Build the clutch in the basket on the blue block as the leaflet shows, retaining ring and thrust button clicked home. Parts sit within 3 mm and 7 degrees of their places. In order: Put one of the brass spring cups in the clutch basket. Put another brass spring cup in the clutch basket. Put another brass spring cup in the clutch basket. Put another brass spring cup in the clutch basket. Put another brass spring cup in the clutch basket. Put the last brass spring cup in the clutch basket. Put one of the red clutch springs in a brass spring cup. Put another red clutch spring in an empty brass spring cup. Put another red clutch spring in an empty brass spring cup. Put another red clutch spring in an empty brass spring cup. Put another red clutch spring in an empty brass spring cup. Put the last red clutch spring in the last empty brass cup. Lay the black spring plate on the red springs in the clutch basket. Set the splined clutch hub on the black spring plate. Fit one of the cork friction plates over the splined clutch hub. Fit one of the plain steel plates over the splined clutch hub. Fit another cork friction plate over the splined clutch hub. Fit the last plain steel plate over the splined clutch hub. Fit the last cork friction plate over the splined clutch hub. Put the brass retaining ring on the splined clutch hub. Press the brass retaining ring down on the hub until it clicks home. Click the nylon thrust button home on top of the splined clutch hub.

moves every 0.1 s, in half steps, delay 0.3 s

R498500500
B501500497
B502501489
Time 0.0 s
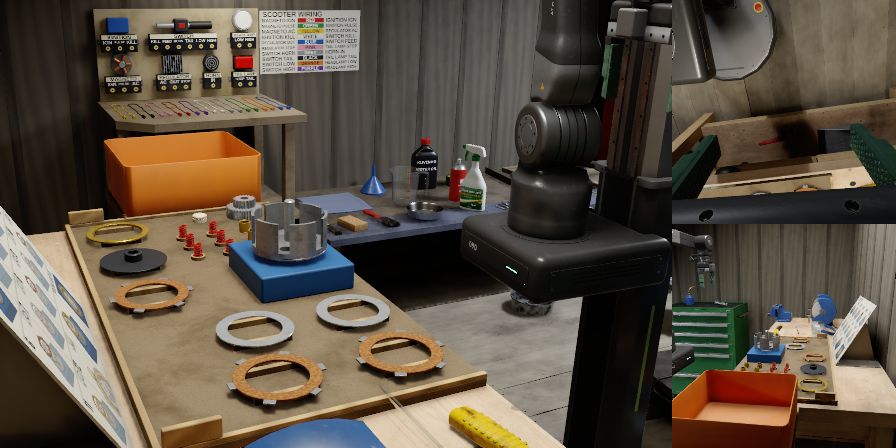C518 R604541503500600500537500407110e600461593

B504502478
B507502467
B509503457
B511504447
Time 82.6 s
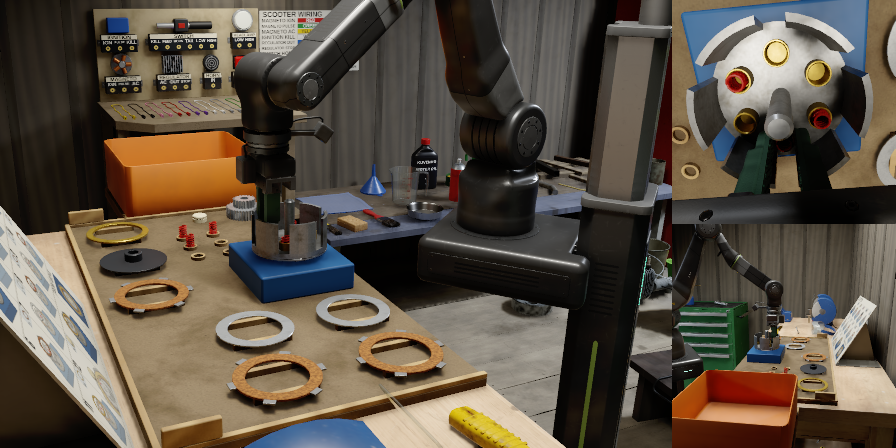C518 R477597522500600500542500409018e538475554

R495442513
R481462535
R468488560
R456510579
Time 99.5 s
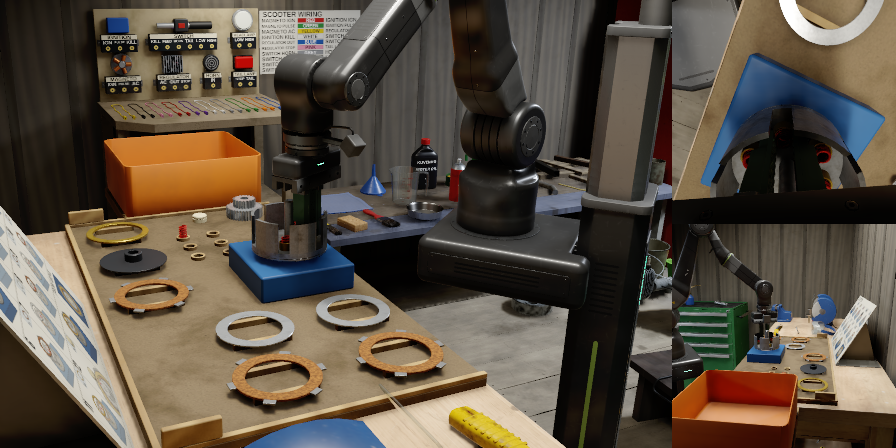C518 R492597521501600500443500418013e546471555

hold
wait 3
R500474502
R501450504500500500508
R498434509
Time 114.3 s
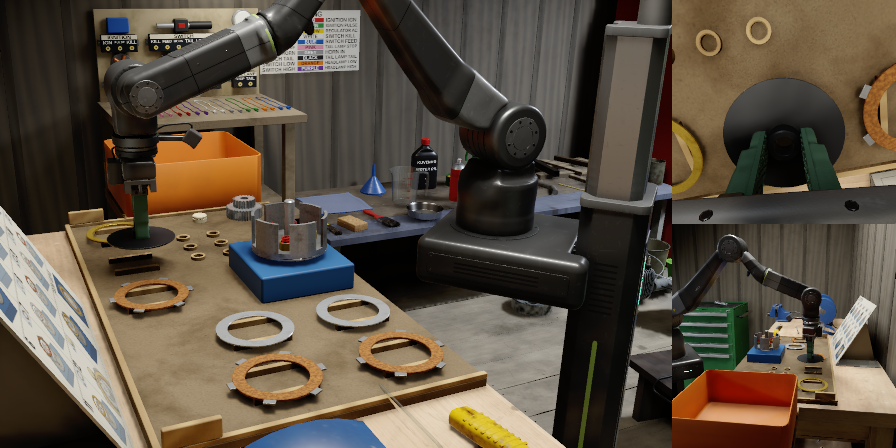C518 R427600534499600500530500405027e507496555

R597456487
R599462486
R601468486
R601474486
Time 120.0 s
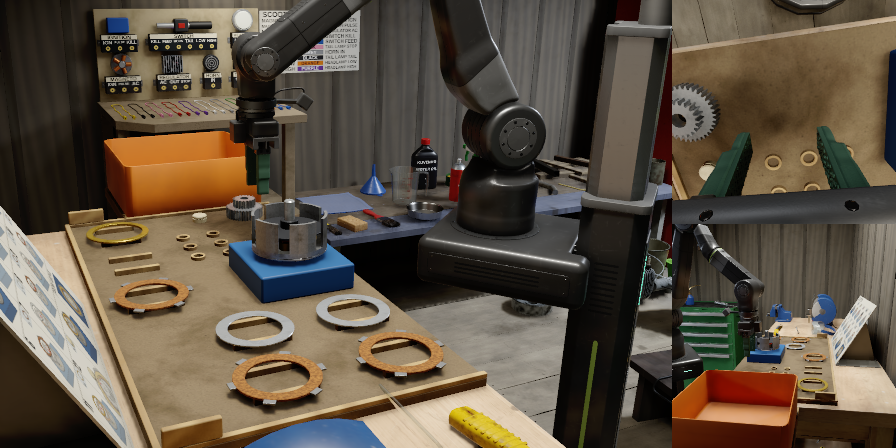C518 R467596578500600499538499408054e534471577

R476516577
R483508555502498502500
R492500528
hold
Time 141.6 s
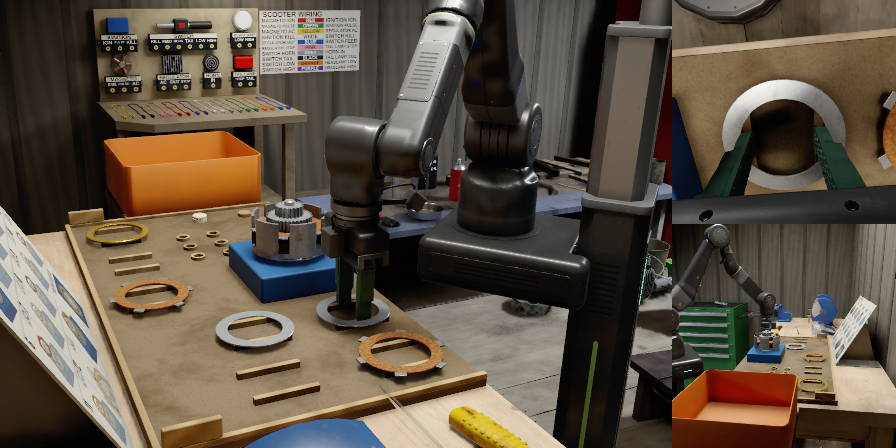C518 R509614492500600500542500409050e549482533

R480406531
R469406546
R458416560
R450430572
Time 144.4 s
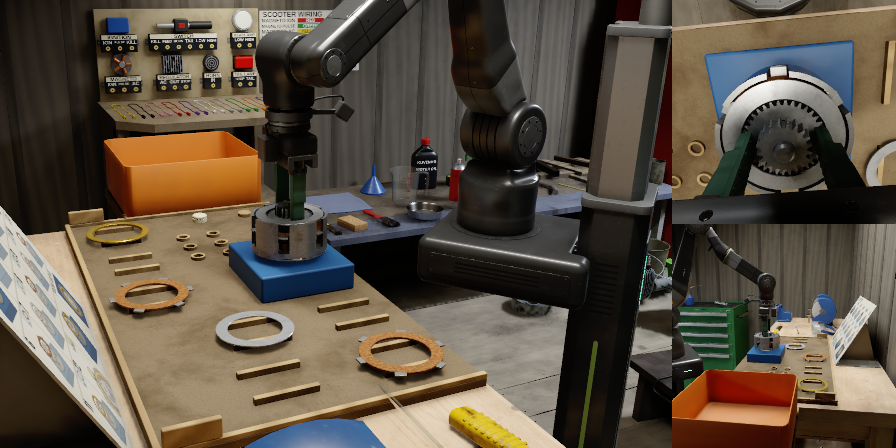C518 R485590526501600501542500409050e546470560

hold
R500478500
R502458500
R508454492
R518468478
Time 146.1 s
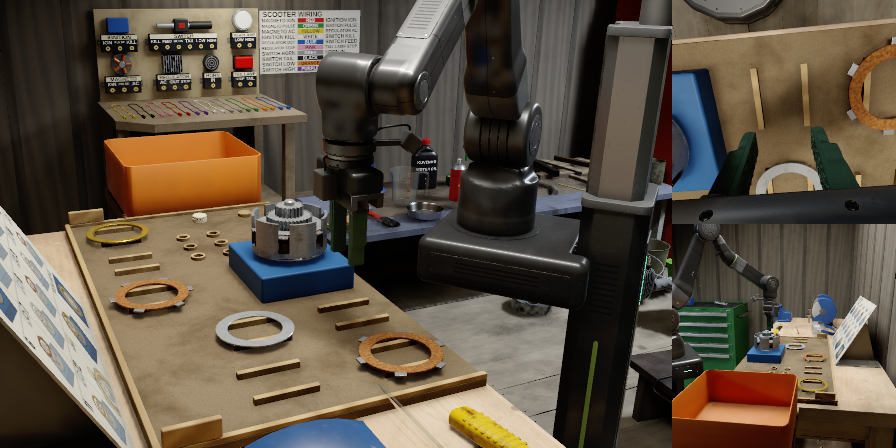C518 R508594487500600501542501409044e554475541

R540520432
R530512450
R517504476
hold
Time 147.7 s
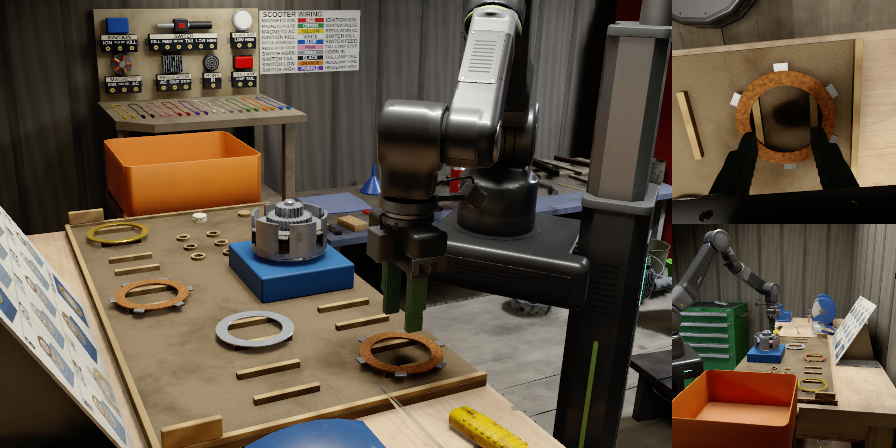C518 R523603462500600500542500409044e559485524

R500528500
R500526502
R500522502
R498516502
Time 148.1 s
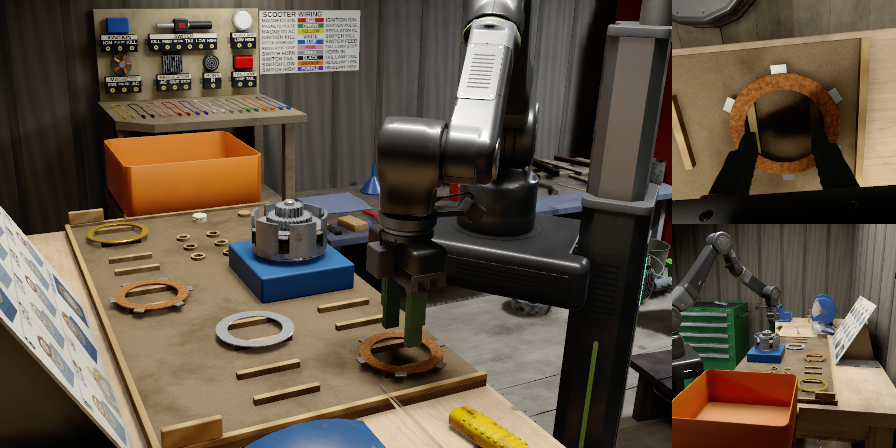C518 R523608461500600500542500409044e558487521

R499512504498500500512
hold
R500500502
hold
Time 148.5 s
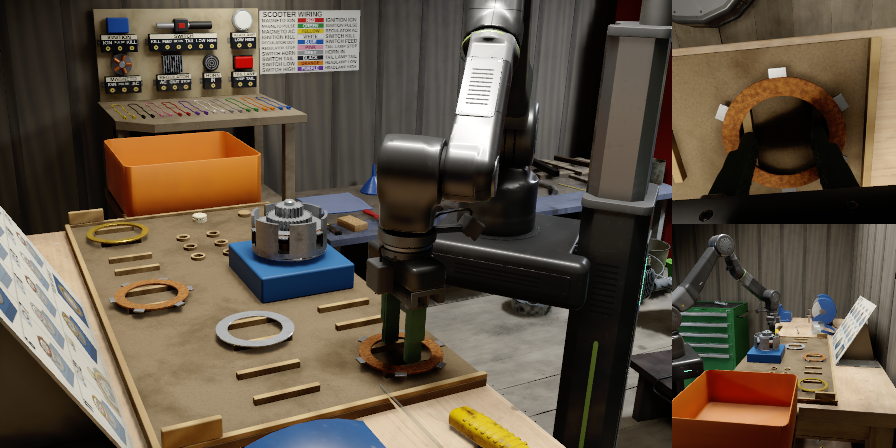C518 R523613461500600500542500409044e558490519

hold
hold
hold
hold
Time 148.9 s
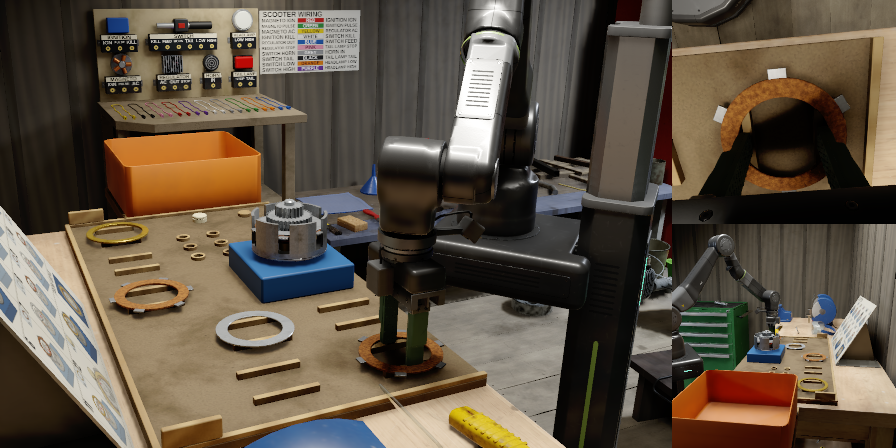C518 R523614461500600500542500409054e557490519

R499480504
R494460511
R482442531
R470436552
R461436566
R457444573
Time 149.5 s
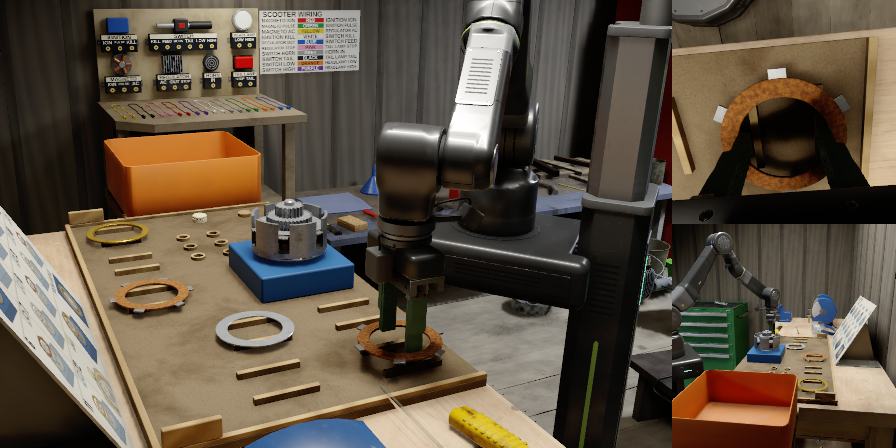C518 R523608463500600500542500409054e558488521

R454450578
R452454582
R453458584
R451462584
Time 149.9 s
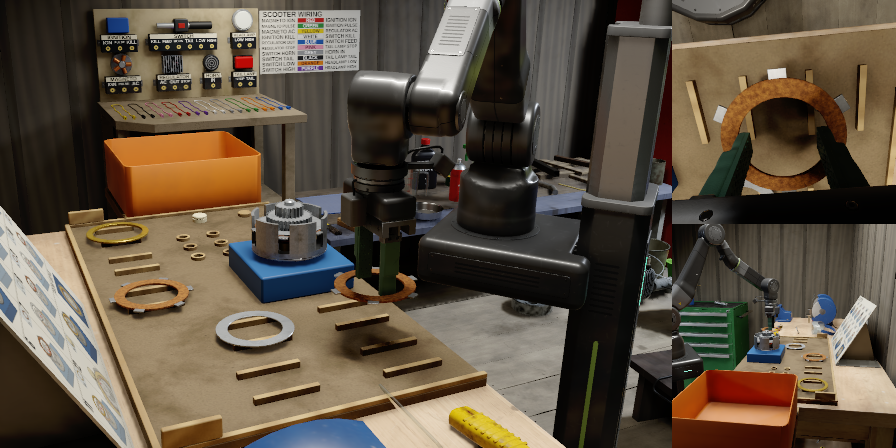C518 R514595477500600499542499409054e556479534

R451466584
R451470586
R449474587
R449478587
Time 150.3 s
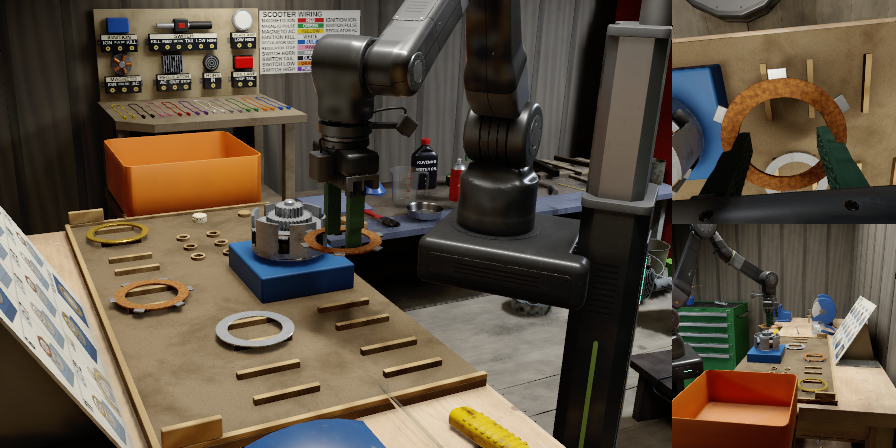C518 R504587494500600499542499409054e554472547

R449484587
R451490584
R460498570
R472502551
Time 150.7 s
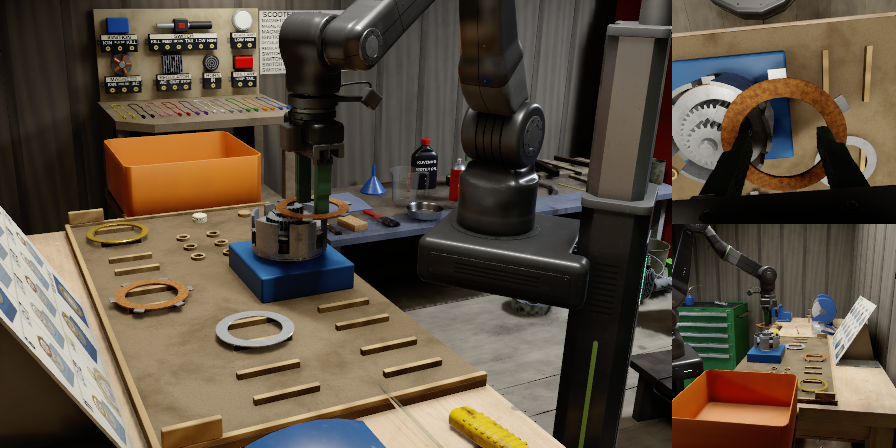C518 R493582513500600499542499409054e553469558

R487502525
R496498509
R500498502
hold
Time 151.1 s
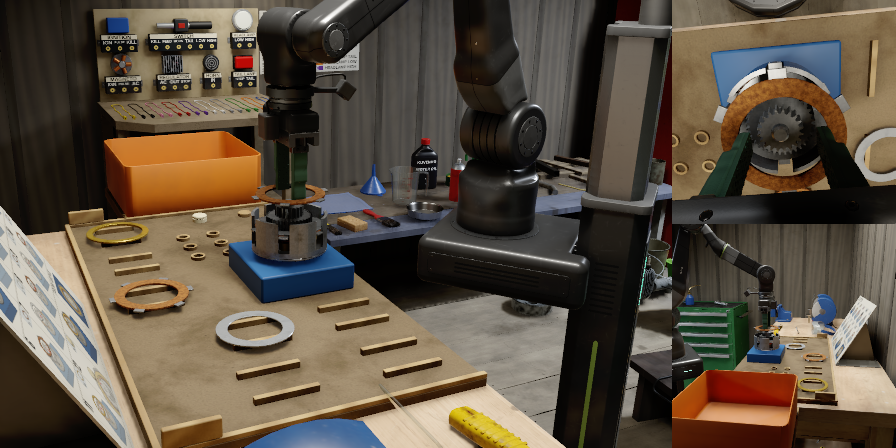C518 R485582526500600499542499409054e550468563

hold
hold
R502498500
R504498499
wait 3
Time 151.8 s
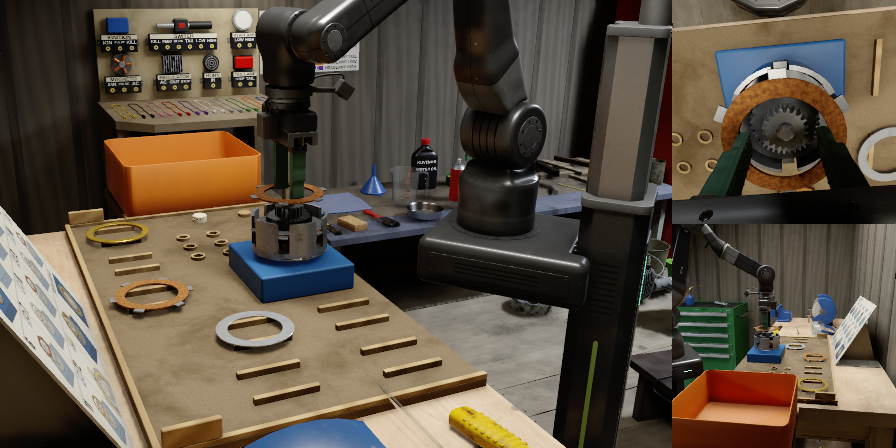C518 R485581526500600500542500409054e550468563

R500514502
R500528502
R500532502
R500526502
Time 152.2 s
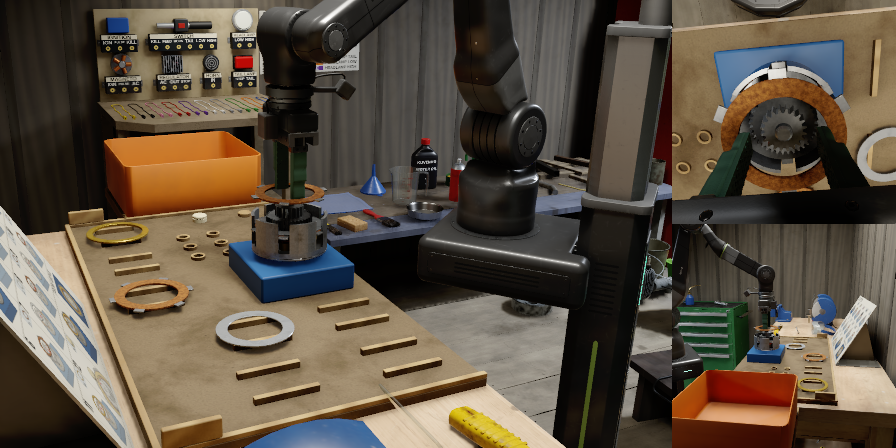C518 R485582526500600500542500409054e550468563

R500520502
R502514502
R502506502
hold
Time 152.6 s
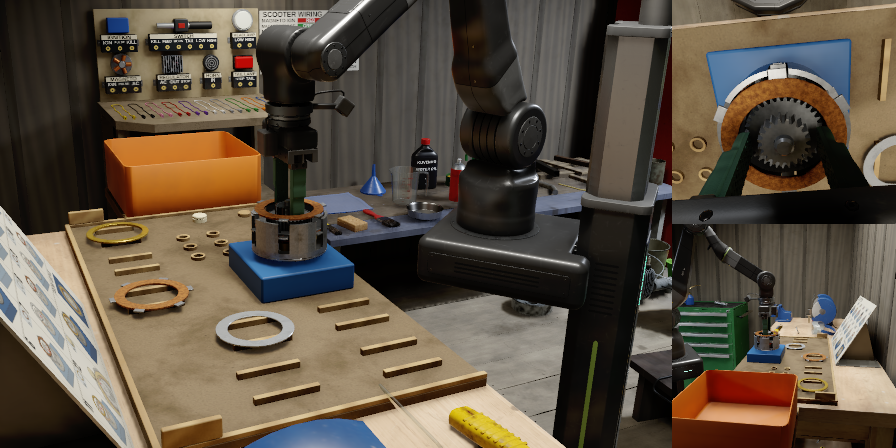C518 R485588526500600500542500409054e547469561

hold
R500498502500502500493
hold
R500500502500500500500
R500500502500500500504
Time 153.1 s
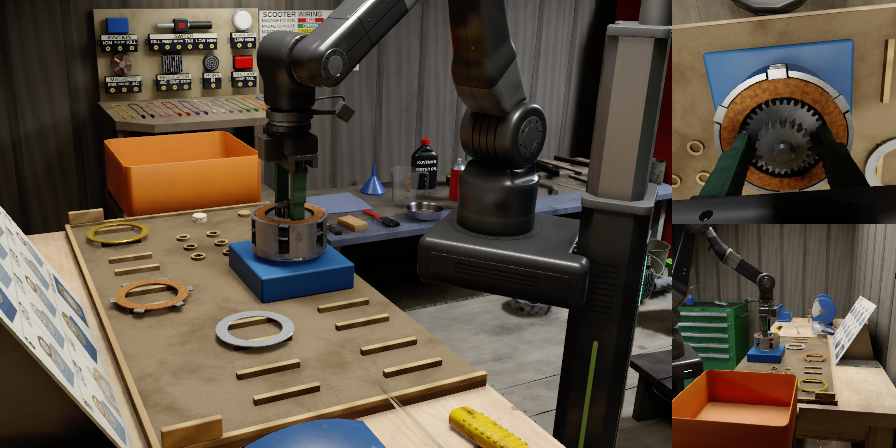C518 R485590526500600500542500409054e546470560

hold
hold
hold
hold
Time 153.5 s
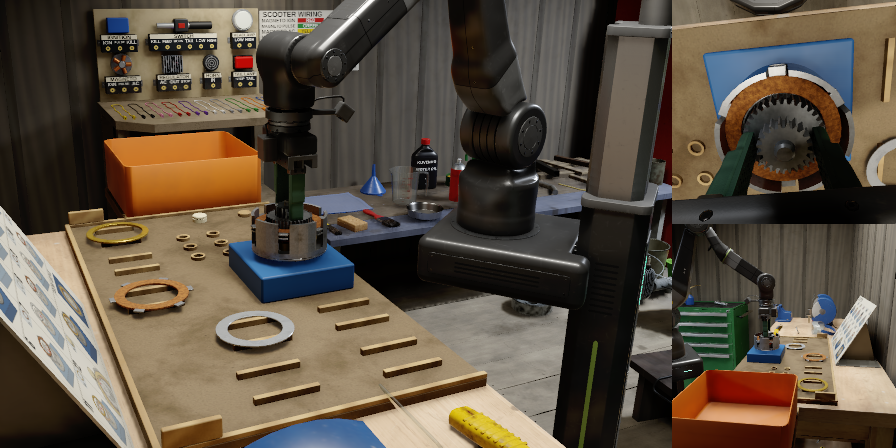C518 R485590526500600500541500409048e546470560

R502498502
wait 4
R500476502
R500454500500500500494
R499450488
R496464470
R489486441500498500500
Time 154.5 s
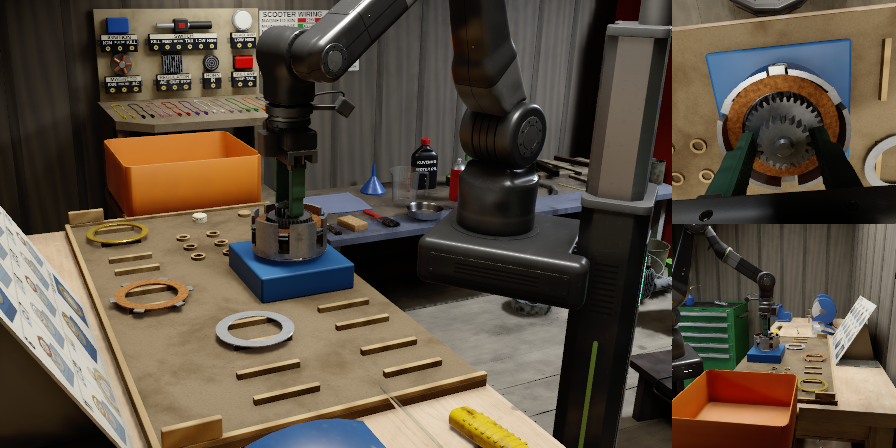C518 R485586526500600500541500409048e547469561

R486510417
R485530405
R485542403
R483548405
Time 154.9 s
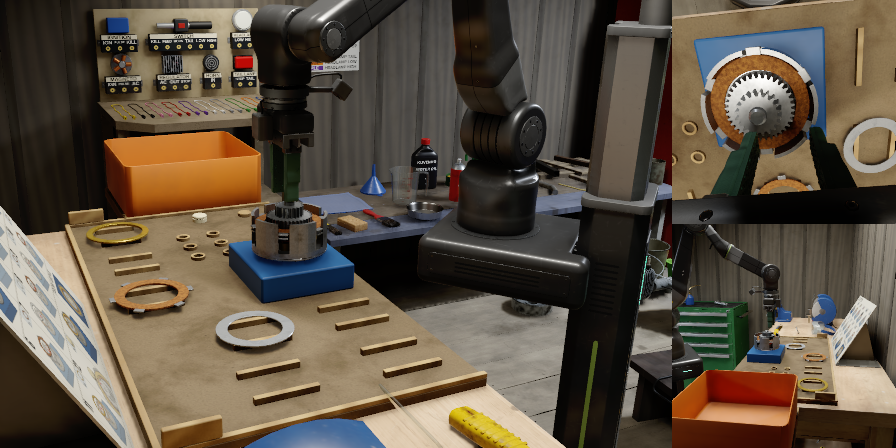C518 R483581517500600500542500409042e548469560

R484552407
R485556411
R486558415
R489550431
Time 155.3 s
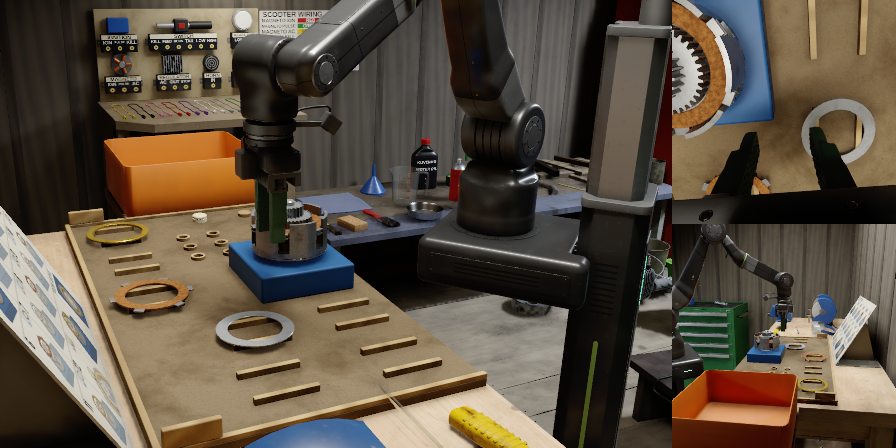C518 R479590495500600501542500409042e541478545

R494536452
R497518476
hold
hold
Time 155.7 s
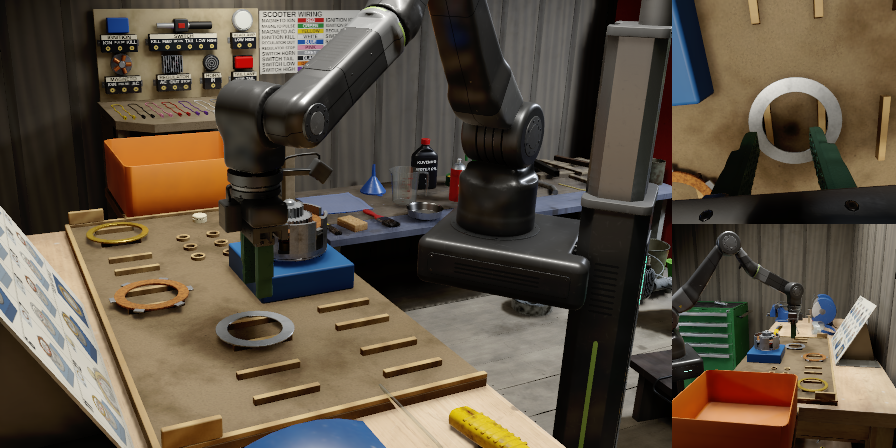C518 R477602479500600501542500409042e535490530

hold
hold
R500512502
R500526500
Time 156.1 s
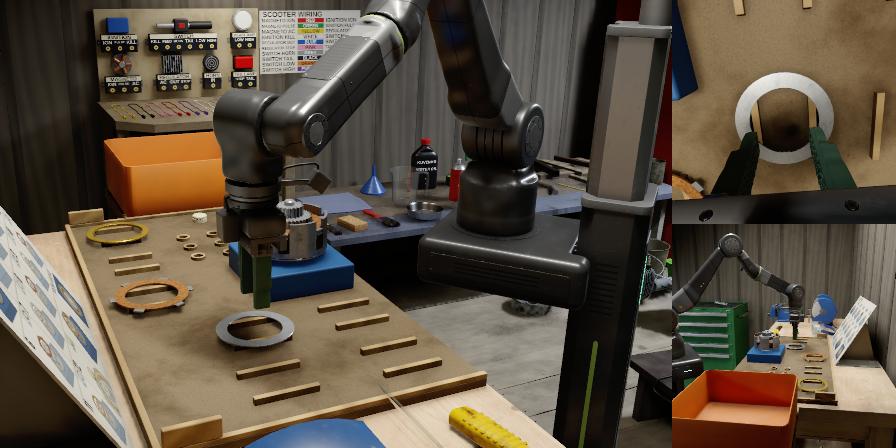C518 R476603477500600500542500409042e534492528

R500532500
R502530500
R502526502
R500520502
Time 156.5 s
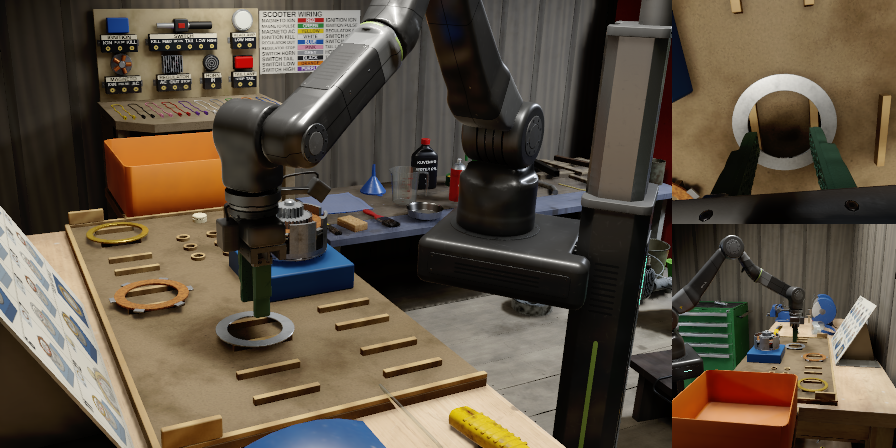C518 R476607476500600500542500409042e533493527

R500516502
R501512504500500500510
hold
R500500502
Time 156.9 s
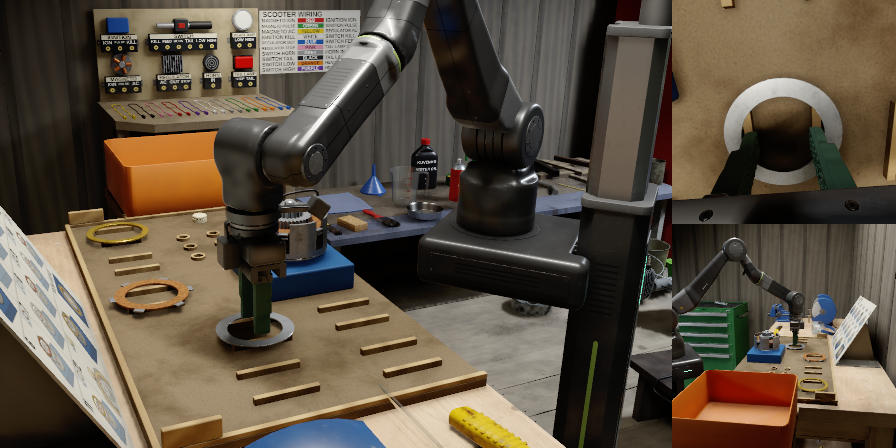C518 R476612476500600500542500409042e532496525

hold
hold
hold
hold
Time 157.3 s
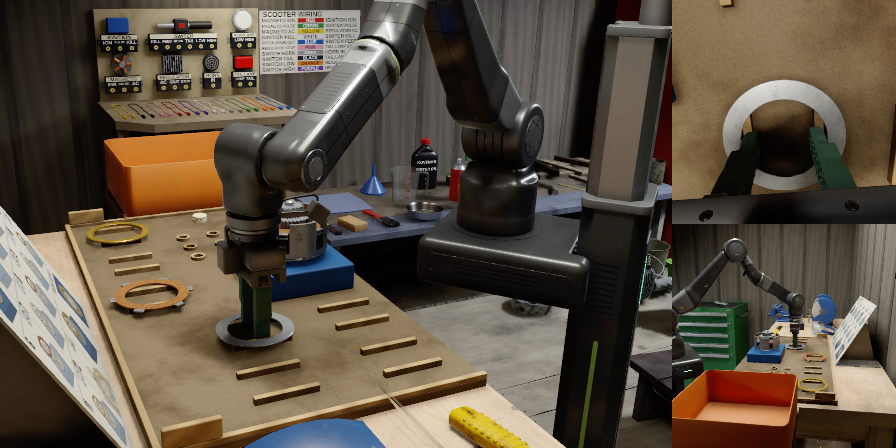C518 R476614476500600500542500409046e531497524

hold
R501478504
R502454508
R505430523
R509418541
R511418561
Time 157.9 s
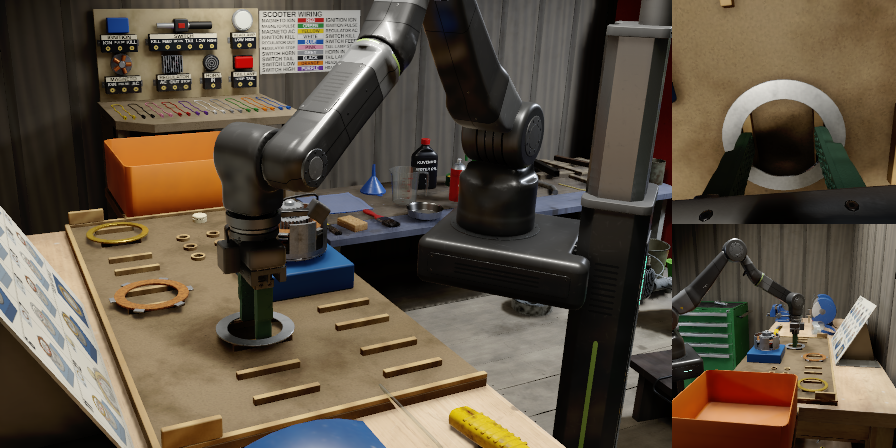C518 R476612477500600500542500409050e531496525

R514426573
R514436581
R515444587
R516454593
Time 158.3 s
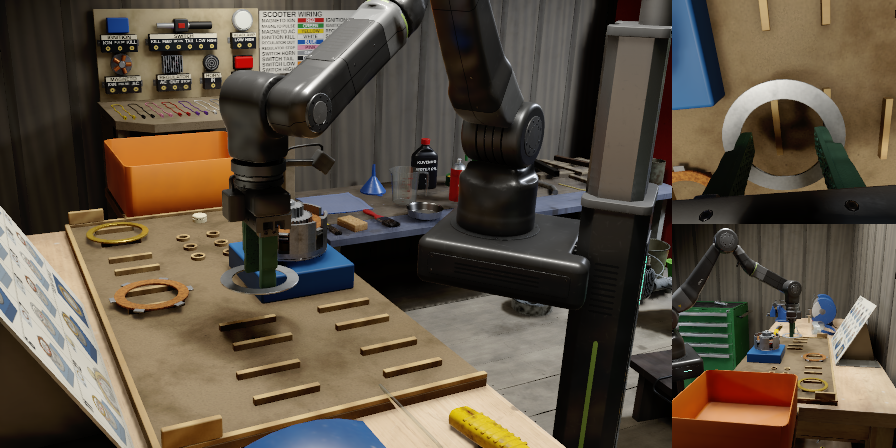C518 R478596485500600500542500409050e537485535

R517462597
R517474599
R519484594
R515496579
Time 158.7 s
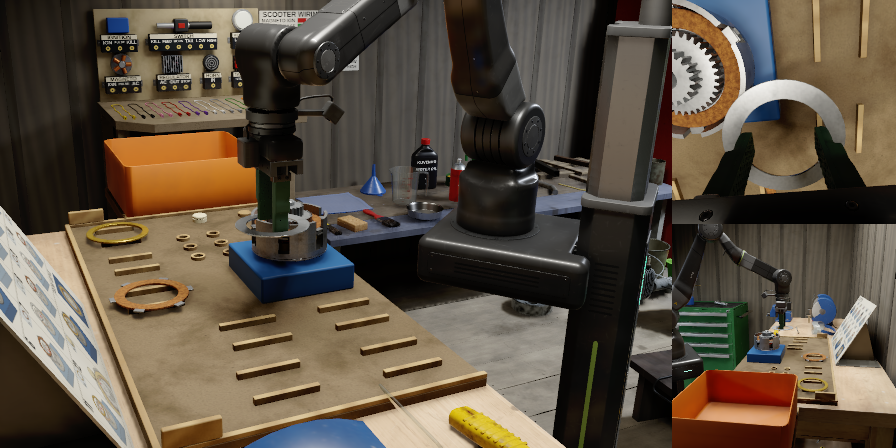C518 R481584503500600500542500409050e543475549

R510504557
R505506532
R503502512
hold
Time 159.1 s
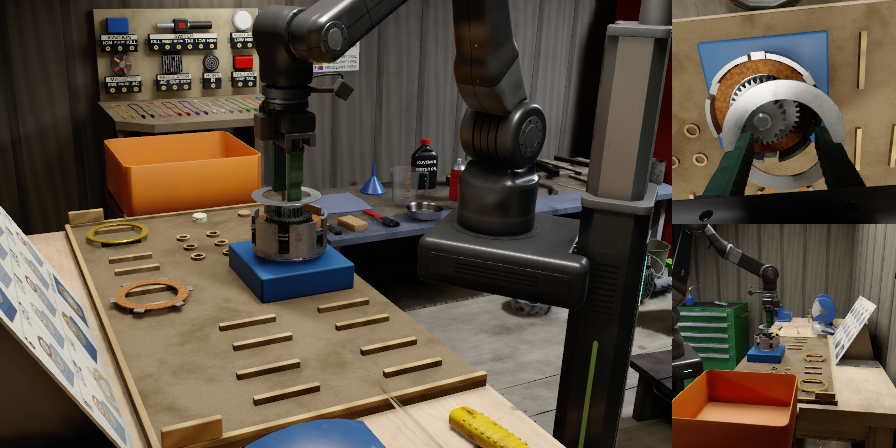C518 R484581522500600499542500409050e549468562

hold
hold
R502512502
R500526502502500498500
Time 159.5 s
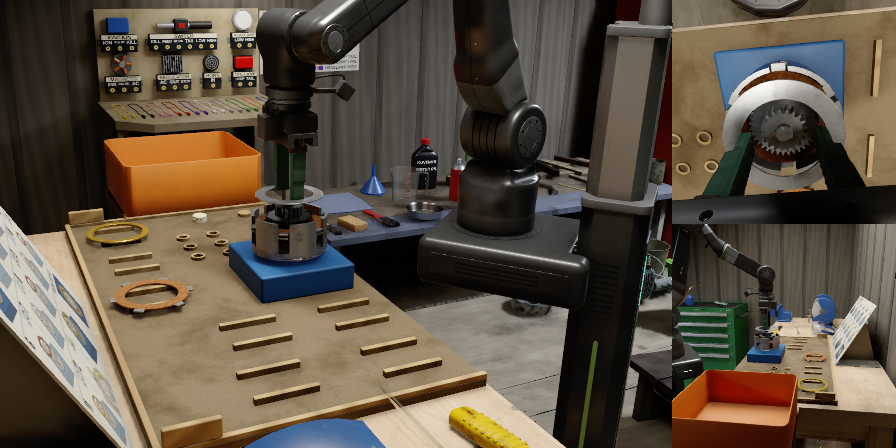C518 R485582526500600500542500409050e550468563

R500530502
R500526502
R503520503
R502514502
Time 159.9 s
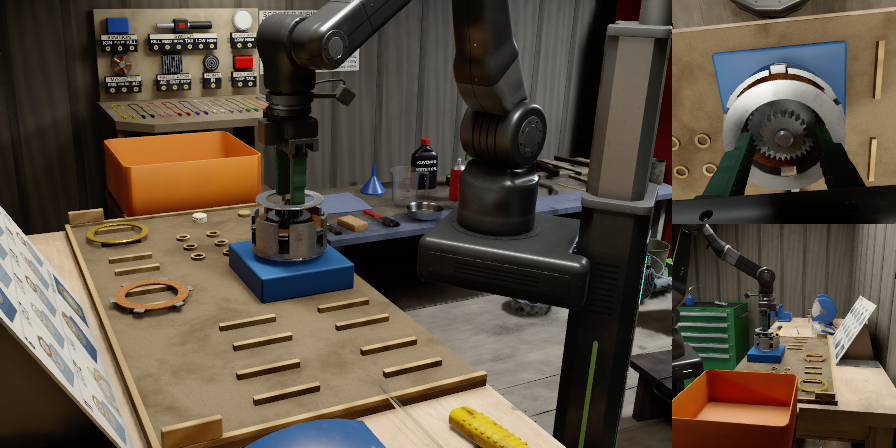C518 R485585526501600501542500409050e548469562

hold
hold
R500498502500500500494
hold
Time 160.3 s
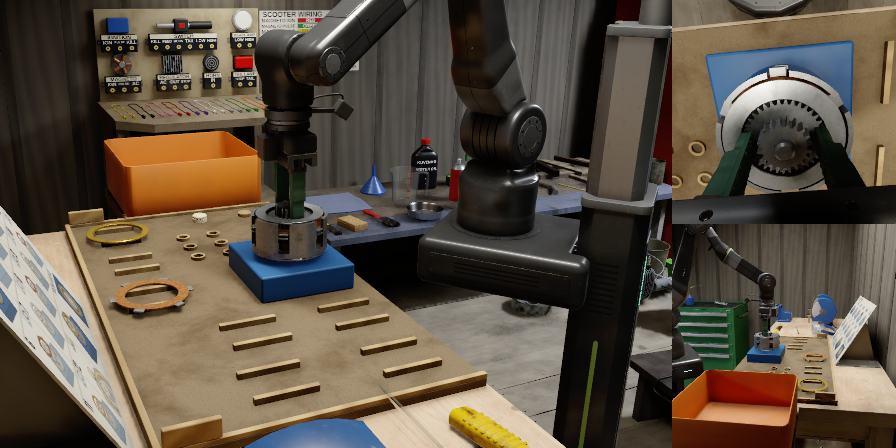C518 R485590526501600501542500409050e546470560

hold
hold
hold
hold
hold
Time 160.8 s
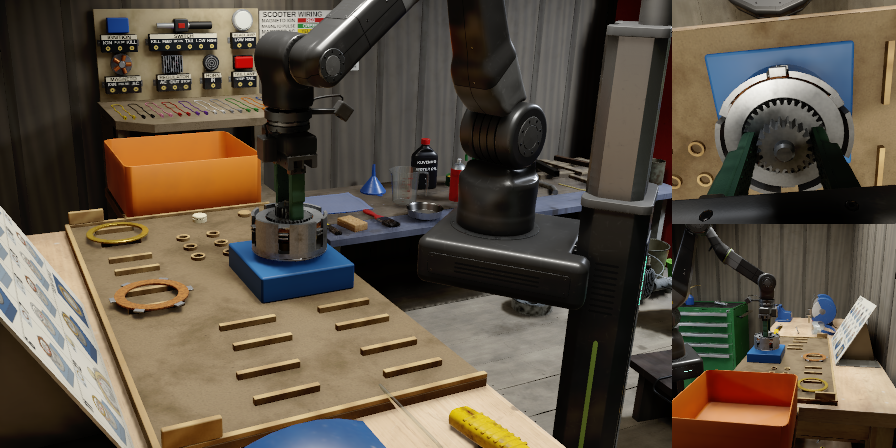C518 R485590526501600501542500409044e546470559

hold
R500480502
R500462500
R495456497
R484466493
R462488484
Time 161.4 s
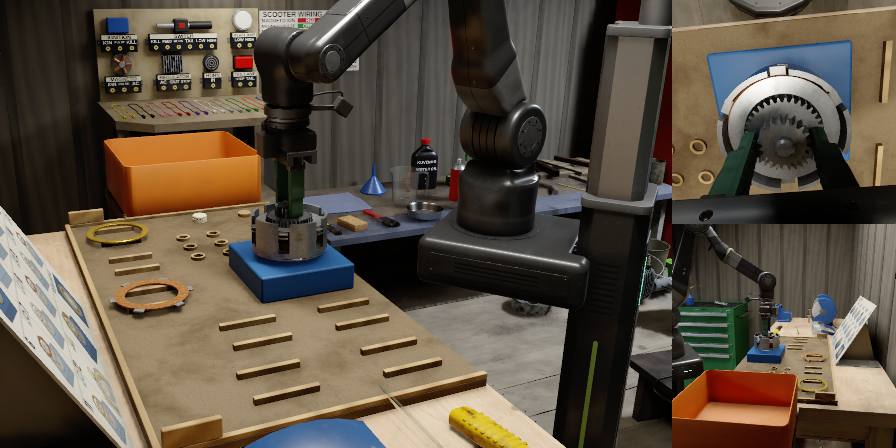C518 R485587526501600501542500409044e546470560

R443510474
R429530466
R422540464498500502500
R420546462
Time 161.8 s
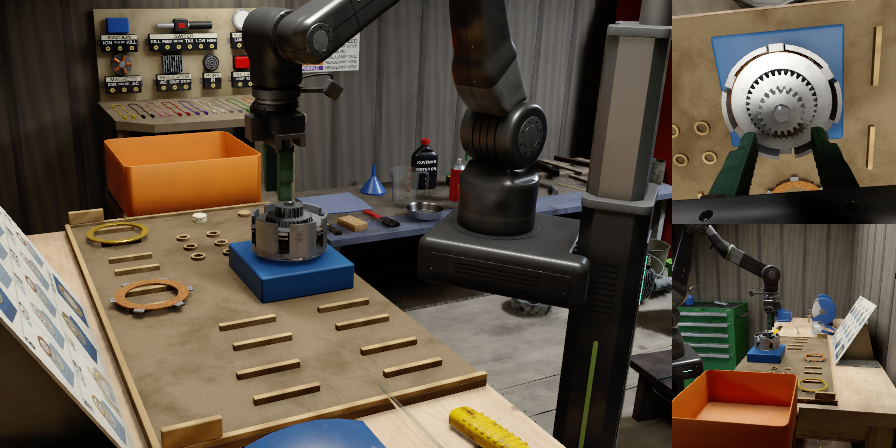C518 R479582523501600501542500409044e546470561

R422546464
R422546464
R422546462
R422540462
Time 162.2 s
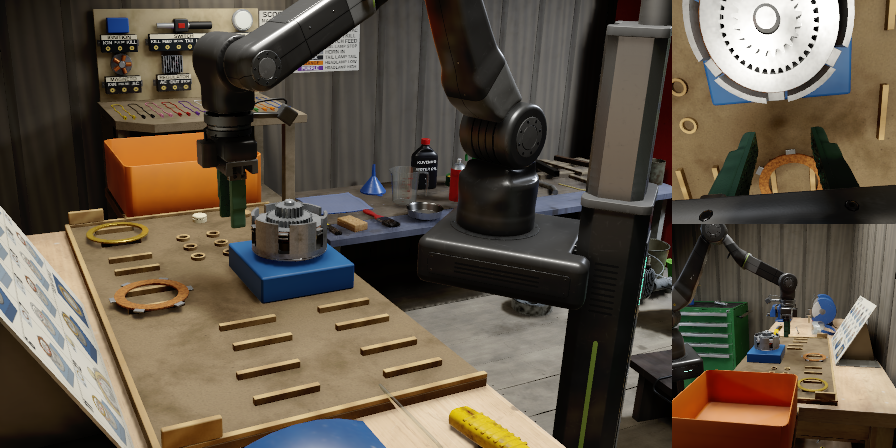C518 R462591515501600501542500409044e532479551

R422534464498500502500
R436522469
R454512477
R477502489
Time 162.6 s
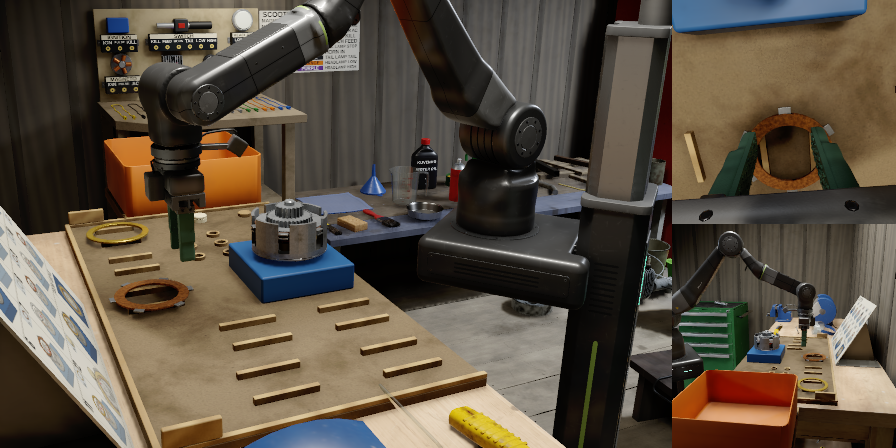C518 R445600506501600501542500409044e518493542

hold
hold
hold
R502512500
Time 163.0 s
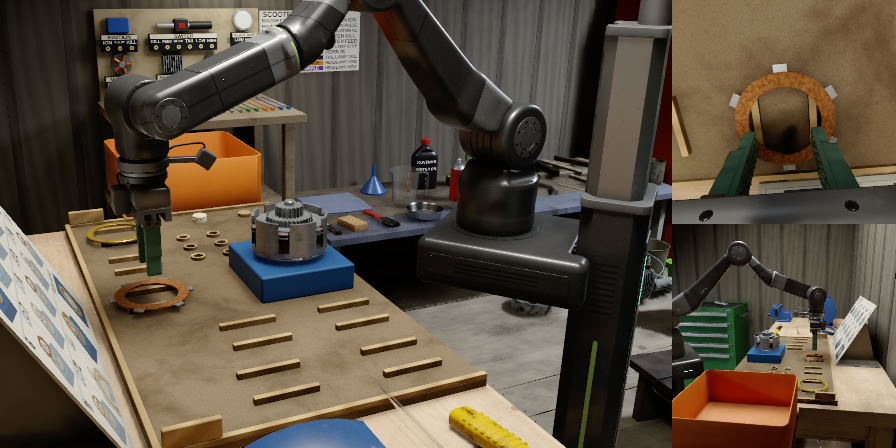C518 R436603502500600500542500409044e511502538

R502526500
R502532500
R502528500
R502524502
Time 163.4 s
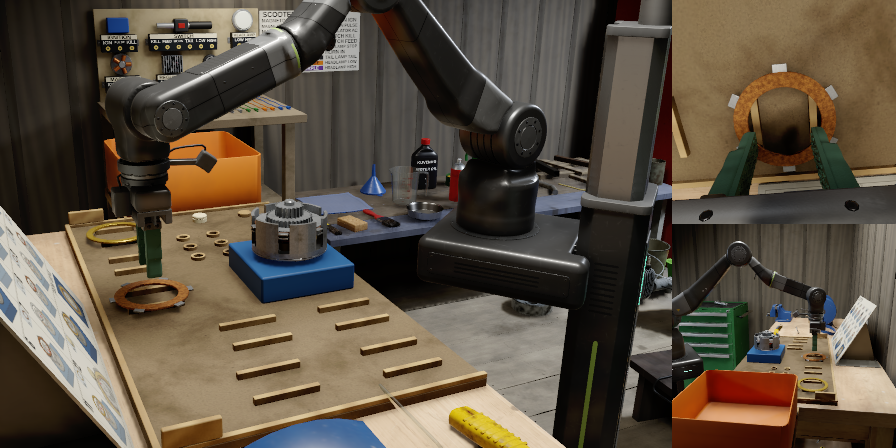C518 R436605502500600500542500409044e511502538

R502522502
R502516502
R502512502500500500512
hold
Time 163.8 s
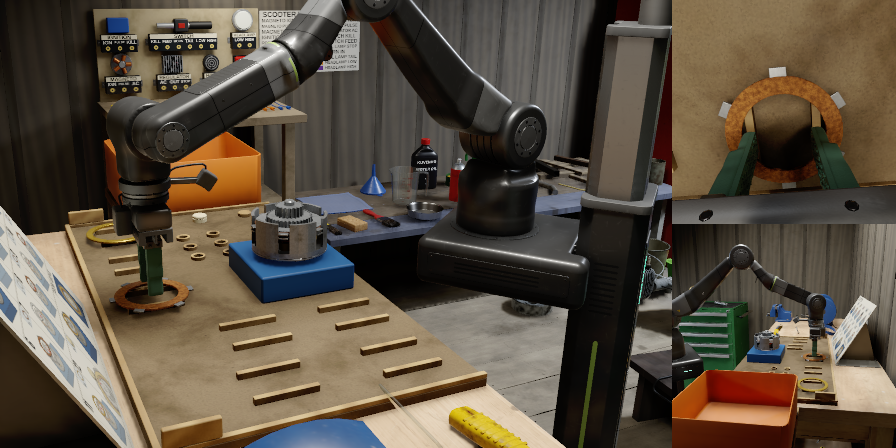C518 R436611502500600500542500409044e509505537

hold
hold
hold
hold
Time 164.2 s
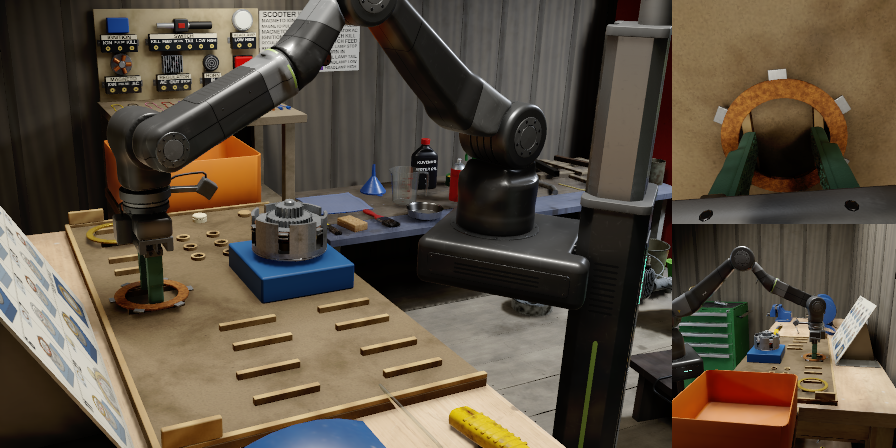C518 R436614502500600500542500409044e508507536

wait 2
R504476501
R509450504
R525426513
R544418523
